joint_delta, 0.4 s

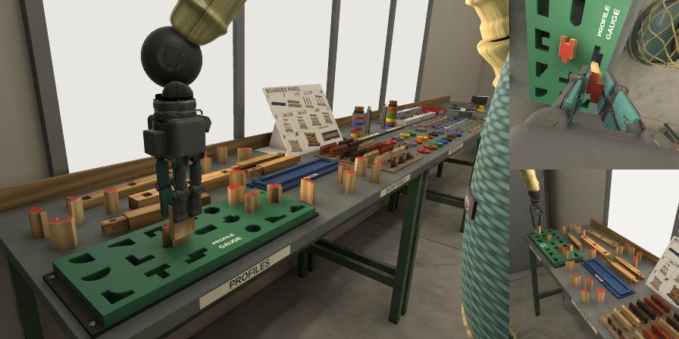R joints 150 -11 27 111 -7 -38 -36, 618 75 128, 0 0 -100, -94 34 0, 23. Torso joints 549. Base. Camera 300 518 354, 37 -88 -29, -92 -39 1

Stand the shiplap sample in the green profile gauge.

R476503480532485555491490 B500500500
